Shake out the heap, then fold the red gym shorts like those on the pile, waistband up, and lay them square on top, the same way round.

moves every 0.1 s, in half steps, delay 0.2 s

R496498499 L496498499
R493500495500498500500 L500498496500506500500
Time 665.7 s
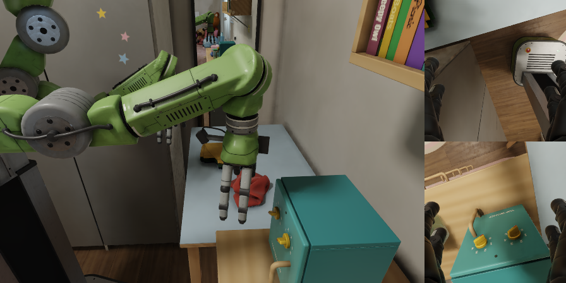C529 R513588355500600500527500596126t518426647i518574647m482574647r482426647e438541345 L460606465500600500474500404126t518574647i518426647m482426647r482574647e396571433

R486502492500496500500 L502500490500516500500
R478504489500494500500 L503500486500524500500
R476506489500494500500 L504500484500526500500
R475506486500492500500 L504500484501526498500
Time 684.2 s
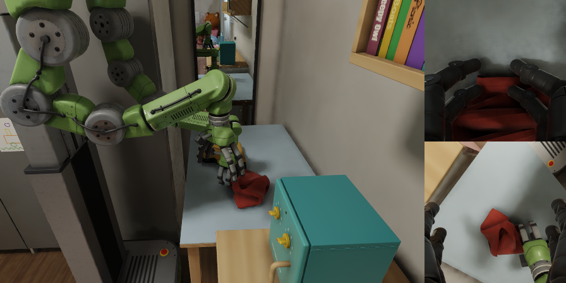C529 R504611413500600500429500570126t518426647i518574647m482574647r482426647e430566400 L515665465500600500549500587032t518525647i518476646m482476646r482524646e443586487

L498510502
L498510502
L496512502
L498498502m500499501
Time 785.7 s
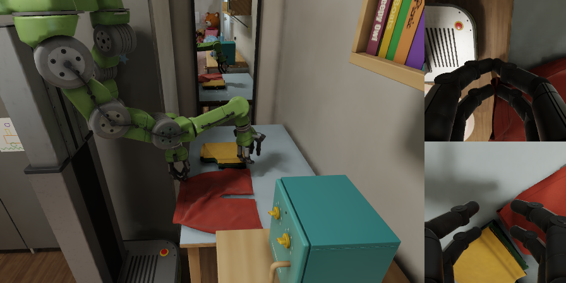C529 R540644479527595514442528424036t518474647i518526647m482526647r482474647e459587427 L463665475511599500599489503000t519501646i518492647m482493647r482508647e387599508

Re504526502 Le500530500
Re506524503 Le500526498
Re506520503 Le500524498
Re504518502 Le500522498
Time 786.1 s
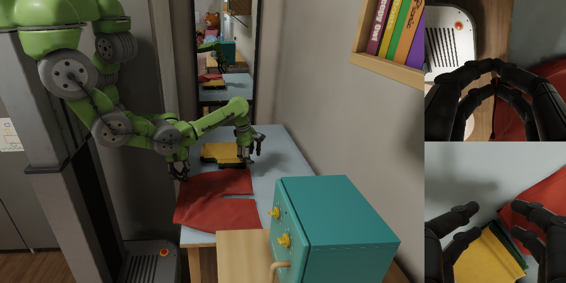C529 R540644479527595514442528424036t518474647i518526647m482526647r482474647e459593427 L463665475511599500599489503000t519501646i518492647m482493647r482508647e387605509

Re504514502 Le500520498
Re504512502 Le500516498
Re504510502 Le502514498
Re504510502 Le502512498
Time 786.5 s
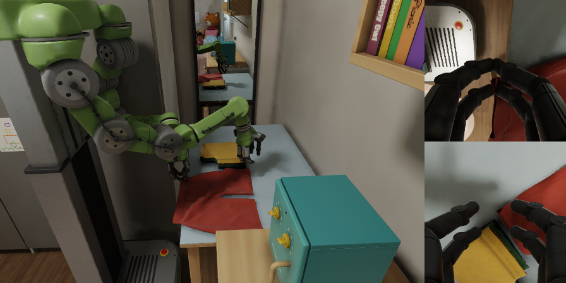C529 R540644479527595514441528424036t518474647i518526647m482526647r482474647e460596428 L463665475511599500599489503000t519501646i518492647m482493647r482508647e387609508

Re504510502 Le502510498
Re504508502 L498502500e502510498
R498500498e502506502 Le502510498
Re502504502 Le502508498
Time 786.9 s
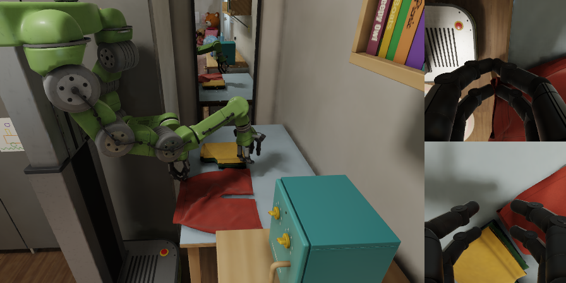C529 R540644479527595514442528424036t518474647i518526647m482526647r482474647e460598428 L463665475511599500599489503000t519501646i518492647m482493647r482508647e387611508

Re502504502 Le502504498
Re502502502 Le502504498
Re502502502 Le502504498
Re502502502 Le502504498
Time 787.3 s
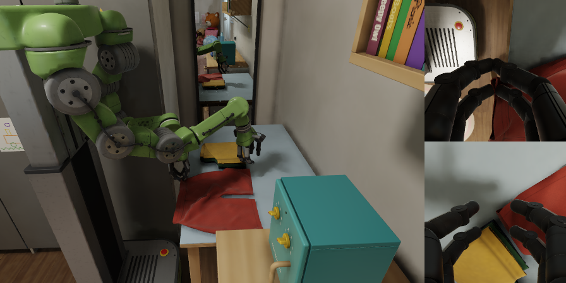C529 R540644479527595514441528424036t518474647i518526647m482526647r482474647e460599428 L463665475510599500599490503000t519501646i518492647m482493647r482508647e387613508

hold
hold
hold
hold
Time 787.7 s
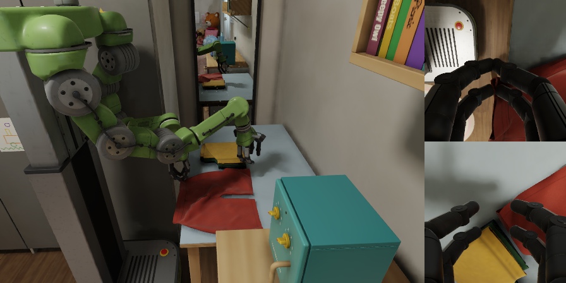C529 R540644479527595514441528424036t518474647i518526647m482526647r482474647e460600428 L463665475510599500599490503000t519501646i518492647m482493647r482508647e388613508

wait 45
R498500500r500501500e504512502 Le502514500
R500504502494498501500t500499500i500501500m500501500r500499500
R500510504486498502500
R499512508482498502500
R497520508482498502500
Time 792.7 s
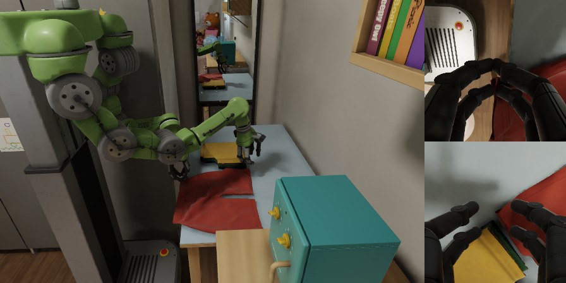C529 R540645479526596510442524422037t518473647i518526647m482526647r482473647e461600430 L463665475511599500599489503000t519501646i518492647m482493647r482508647e388615508

R499518506484498502500
R499520506484498502500
R499520506484498502500
R498520504486498502500
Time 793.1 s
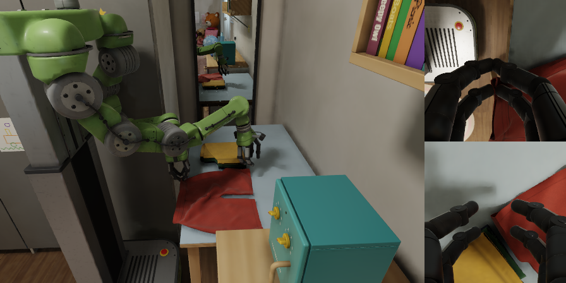C529 R540649481524597499443513419037t518473647i518527647m482527647r482473647e464596435 L463665475510599500599489503000t519501646i518492647m482493647r482508647e388615508

R498520504488498501500
R498520504488498501500
R498520504490498501500
R500518502492498501500
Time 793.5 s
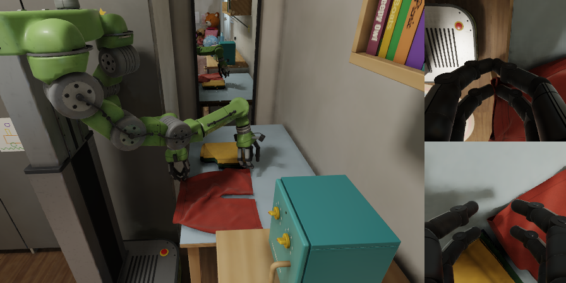C529 R540654481523597489444504417038t518473647i518527647m482527647r482473647e466592440 L463665475510599500599490503000t519501646i518492647m482493647r482508647e388615508

R498518502494498501500
R498516502494498501500
hold
hold
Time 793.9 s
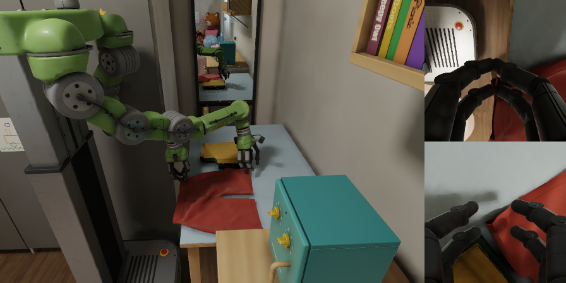C529 R540658482522596484445499417038t518473647i518527647m482527647r482473647e468589443 L463665475510599500599490503000t519501646i518492647m482493647r482508647e388615508

hold
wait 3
R498500496
hold
hold
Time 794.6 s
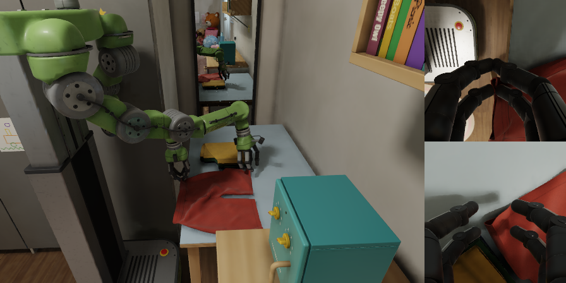C529 R540659482522596484445498417038t518473647i518527647m482527647r482473647e468589443 L463665475510599500599490503000t519501646i518492647m482493647r482508647e388615508

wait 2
R498500498
R498504498
R498508498
R498510500
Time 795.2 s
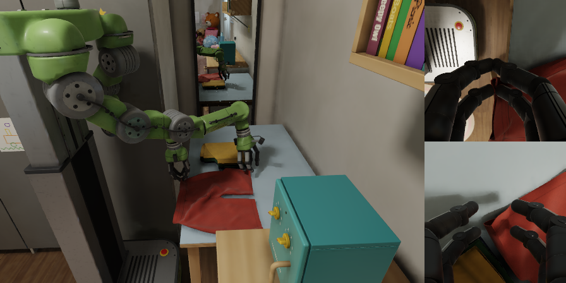C529 R540659482522596484445498417038t518473647i518527647m482527647r482473647e468589443 L463665475510599500599490503000t519501646i518492647m482493647r482508647e388615508

R498510500
R498508500
R498508498
R498508498
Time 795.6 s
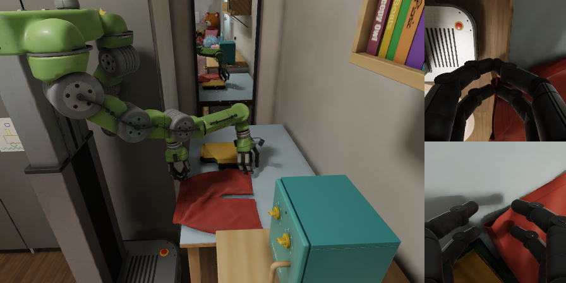C529 R540661482522596483445498417038t518473647i518527647m482527647r482473647e468589443 L463665475510599500599490503000t519501646i518492647m482493647r482508647e388615508

R498510498
R498510498
R498510498
R498508498500500498500
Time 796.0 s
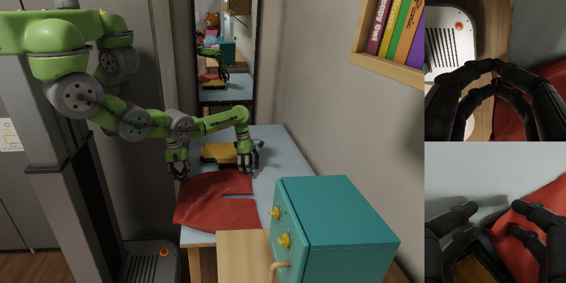C529 R540664482522596483445498417038t518473647i518527647m482527647r482473647e469589443 L463665475510599500599490503000t519501646i518492647m482493647r482508647e388615508

R498508498
R498510498
hold
R496508498
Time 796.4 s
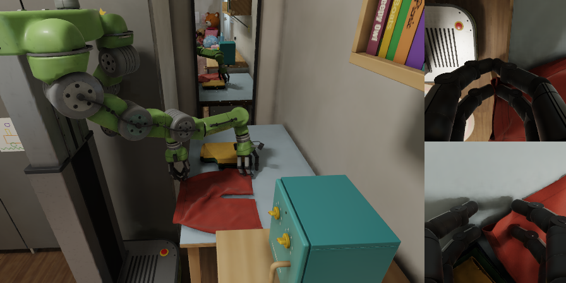C529 R540665482523596484445499416038t518473647i518527647m482527647r482473647e469588444 L463665475511599500599489503000t519501646i518492647m482493647r482508647e388615508

R498498498
Ri500500499r500499500
hold
hold
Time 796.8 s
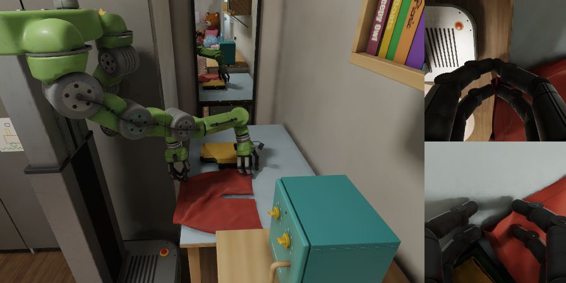C529 R540665482522596483445498416038t518473647i518527647m482527647r482473647e469588444 L463665475510599500599490503000t519501646i518492647m482493647r482508647e388615508

hold
hold
R498500498
hold
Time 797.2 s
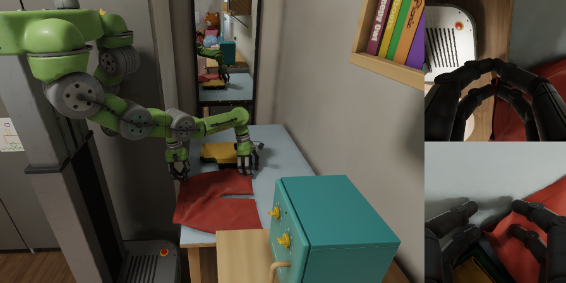C529 R540665482522596483445498416037t518473647i518527646m482527647r482473647e469588444 L463665475510599500599490503000t519501646i518492647m482493647r482508647e388615508

hold
Rm500500499
hold
R498500498t500502500i500499500m500498500r500502500
R496502498t500504499i500496499m500496500r500504499
R497502496t500510497i500488497m500488497r500512497
Rt500517494i500477492m500477492r500523492
R498500496t500520492i500473489m500472489r500528489
R498498496t500516494i500478491m500478491r500522491
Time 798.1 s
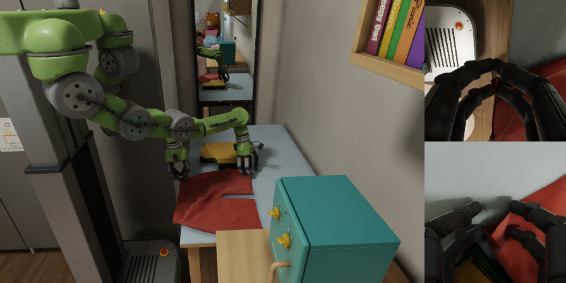C529 R540666482522596483445498417016t518483644i518515643m482516643r482484644e468589443 L463665475510599500599489503000t519501646i518492647m482493647r482508647e388615508

R497498496t500491505i500513507m500512506r500489506
R497500496i500515508m500512507r500488507
R498502496t500492505i500512507m500512506r500488506
R499504494t500500501i500499501m500501502r500500501
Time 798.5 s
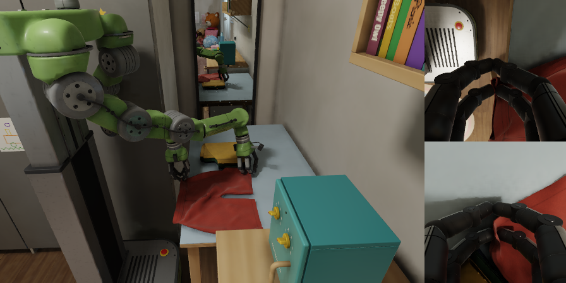C529 R540666481523596484445499417011t518485645i518512645m482513644r482487645e468590443 L463665475510599500599490503000t519501646i518492647m482493647r482508647e388615508

R497508494t500507498i500489497m500493498r500508497
R497508494t500513495i500480492m500484494r500518493
R497506494t500516493i500477489m500478490r500523489
R497502496t500521489i500472482m500471483r500530482
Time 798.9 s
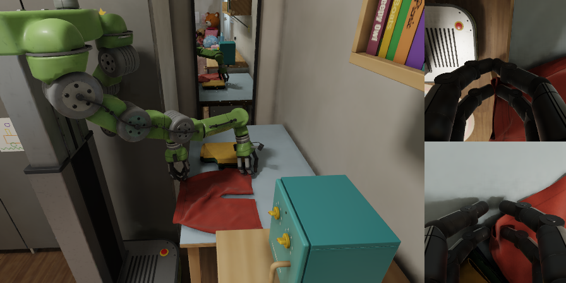C529 R540666481522596484445499417000t518490644i518506644m482509643r482491644e468590443 L463665475511599500599489503000t519501646i518492647m482493647r482508647e388615508

Rt500526484i500466474m500463474r500538473
Rt500497503i500505504m500507503r500493503
Rt500498503i500504505m500507504
Rt500499502i500503504
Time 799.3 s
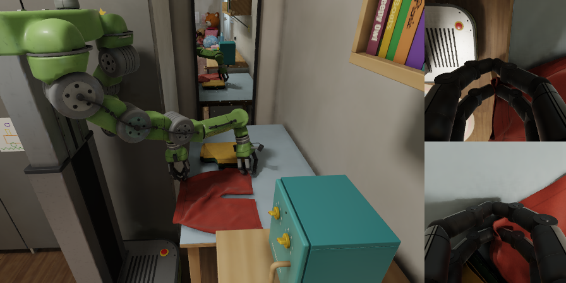C529 R540666481523596484445499416000t518492644i518503643m482508643r482492644e468591442 L463665475510599500599490503000t519501646i518492647m482493647r482508647e388615508

Rt500503501i500498502m500506503
Rt500504500i500495500
Rt500505500i500494500m500505502
Rt500506499
Rt500507499
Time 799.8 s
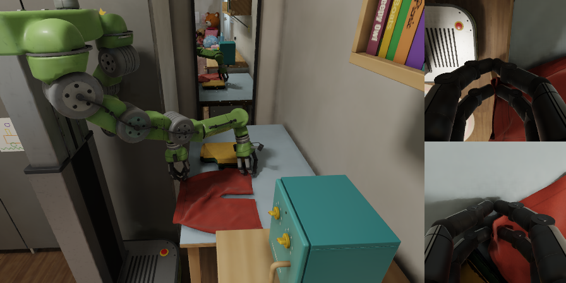C529 R540666481523596484445499416000t518492648i518505648m482510645r482488645e468591442 L463665475510599500599489503000t519501646i518492647m482493647r482508647e388615508

Ri500494497m500502501r500499501
Rt500517491i500473485m500483492r500518492
Rt500529481i500458469m500467480r500535480
Rt500535473i500451456m500460470r500541469
Rm500461471r500540471
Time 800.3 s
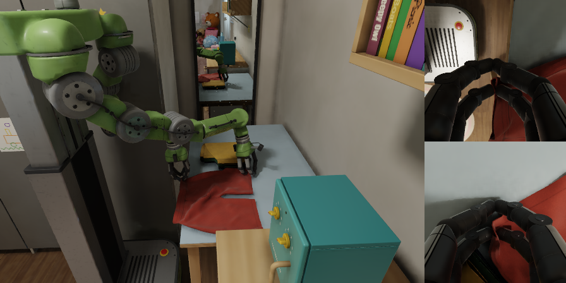C529 R540666481522596484445499416000t518496647i518505648m482507643r482492644e468591442 L463665475510599500599490503000t519501646i518492647m482493647r482508647e388615508

Rt501533475i500451457r500539471
R498502498
Rt501532476
hold
Rm500462472
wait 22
R499490494502498500500 L500492496500506500500
R499478492502494502500 L501484494500514502500
R499470488504492502500 L503478492500520502500
R500464486504490502500 L503476492500522502500
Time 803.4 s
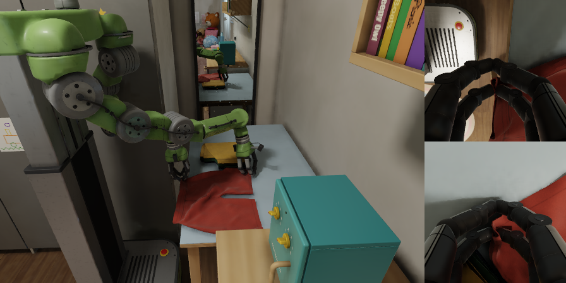C529 R540665480522596485446499416000t518497646i518505648m482506643r482492644e467592441 L463664475510599500599490501000t519501646i518492647m482493647r482508647e388614508

R500464484504488502500 L503476492500524504500
R502462484504486502500 L503476490498528504500
R500464482503486504500 L503478488498532502500
R500462480502486504500 L503478488500534502500
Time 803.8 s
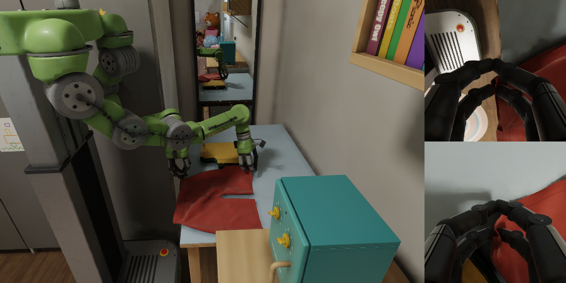C529 R540658478522597489453500412000t518497646i518505648m482506643r482492644e465594437 L464659474508600498598492485000t519501646i518492647m482493647r482508647e391613506

R501464478502484504500 L504478486500536502500
R501464476502482502500 L506480485498538502500
R501466474502480502500 L506480485498540502500
R501466474502480504500 L504482484498540502500
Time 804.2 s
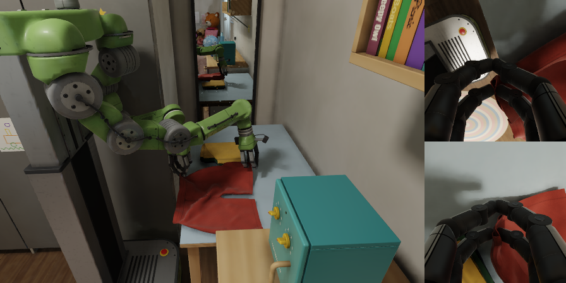C529 R541651474520598493463501407000t518497646i518505648m482506643r482491644e465595433 L465655471506600495592493461000t519501646i518492647m482493647r482508647e394611504

R501468472502478504500 L504482482498540500500
R501470472502478502500 L504484482498540500500
R501472472500480502500 L504486482498540500500
R499476474500480504500 L502488482498538500500
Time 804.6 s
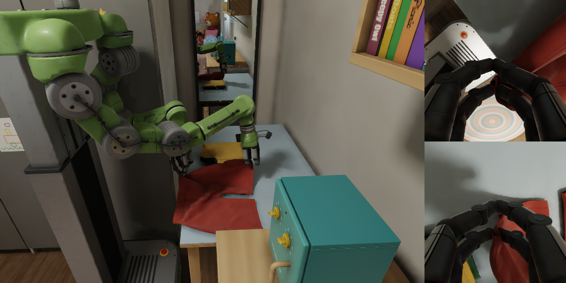C529 R541644469519598497477502403000t518497646i518505648m482506643r482491644e465595429 L466652468503600492577493437000t519501646i518492647m482493647r482508647e397609503

R501478474500480502500 L502488482496536500500
R501480478500482502500 L502490486496534500500
R498488486 L501494492498522500500
L498498496
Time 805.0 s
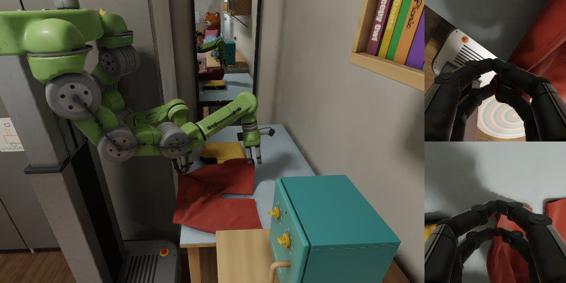C529 R542640464518598500491502400000t518497646i518505648m482506643r482491644e465594426 L467649465501599490558491419000t519501646i518492647m482493647r482508647e400607502

hold
hold
hold
hold
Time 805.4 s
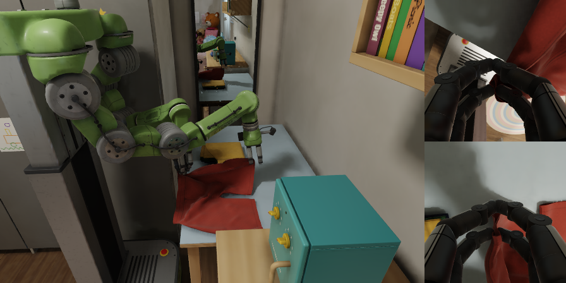C529 R541639463517599500494501400000t518497646i518505648m482506643r482491644e465594426 L468649464500599490552491415000t519501646i518492647m482493647r482508647e400607502

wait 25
B500498500
B500489500
B499475500
B499459500
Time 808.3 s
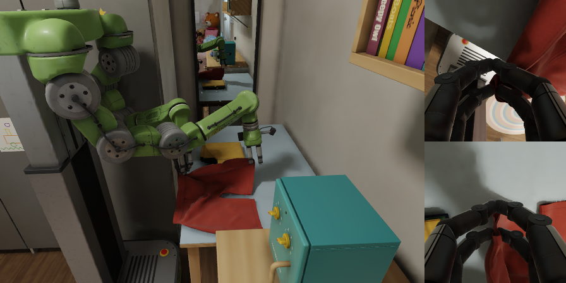C529 R541639462517599500494501400000t518497646i518505648m482506643r482491644e465594425 L468649463500599489553491415000t519501646i518492647m482493647r482508647e400607500

B499448499
B499442499
B499443499
B499450499
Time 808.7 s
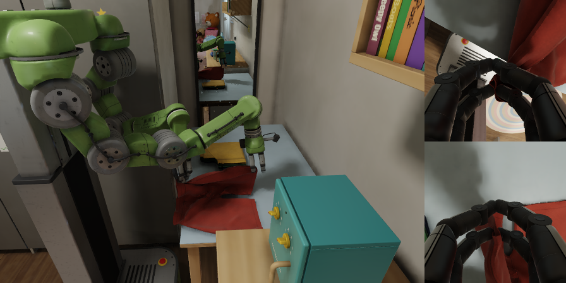C529 R542639441517599500494501400000t518497646i518505648m482506643r482491644e465594405 L468649443500599490552491415000t519501646i518492647m482493647r482508647e401607481

B499462499
R499498510 B499478500
hold
hold
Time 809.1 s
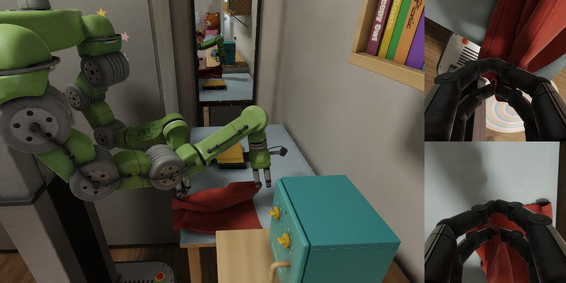C529 R542639424517599501493502400000t518497646i518505648m482506643r482491644e465594389 L468649425500600490552492415000t519501646i518492647m482493647r482508647e401607465

hold
hold
hold
hold
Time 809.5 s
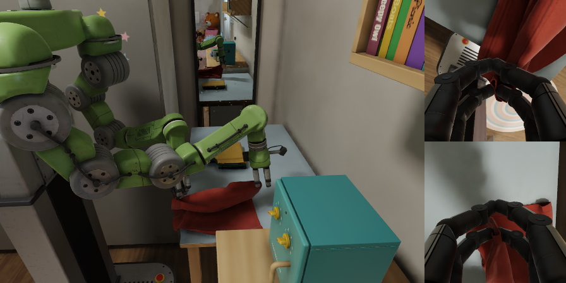C529 R542639426517599500494501400000t518497646i518505648m482506643r482491644e465594389 L468649428500599489552491415000t519501646i518492647m482493647r482508647e401607465

hold
hold
hold
hold
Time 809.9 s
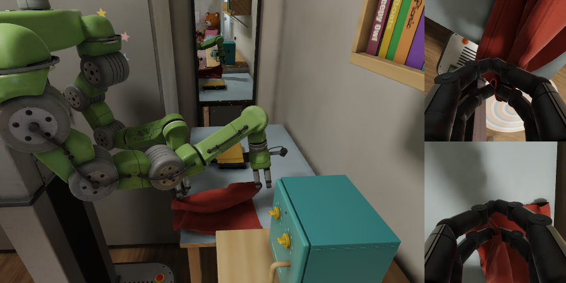C529 R542639425517599500493501400000t518497646i518505648m482506643r482491644e465594389 L468649426500599490552491415000t519501646i518492647m482493647r482508647e401607465

hold
hold
hold
hold
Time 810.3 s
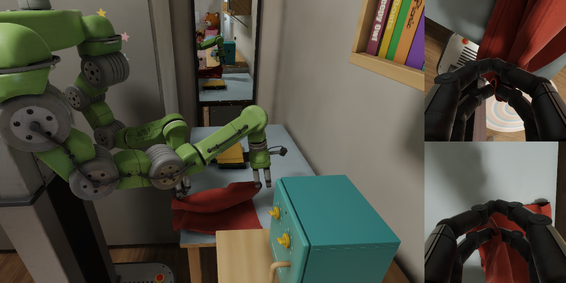C529 R542639425517599500493501400000t518497646i518505648m482506643r482491644e465594389 L468649427500599490552491415000t519501646i518492647m482493647r482508647e401607465

hold
hold
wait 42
R498498496500496500500 L498498496500514498500
R499498494498492500500 L501498494500528496500
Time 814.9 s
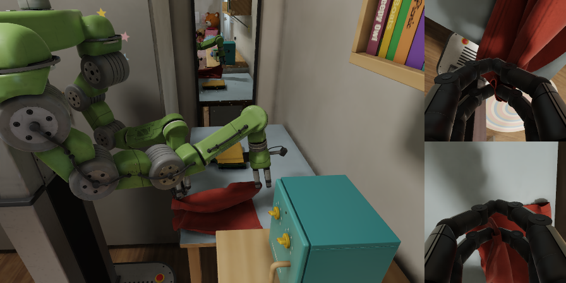C529 R542639425517599500493501400000t518497646i518505648m482506643r482491644e465594389 L468649427500599490552491415000t519501646i518492647m482493647r482508647e401607465

R497500492498488500500 L501500494500536496500
R497500492498488500500 L499500494500536496500
R499500492498488500500 L499498492501536494500
R499502492498488500500 L499498492501536494500
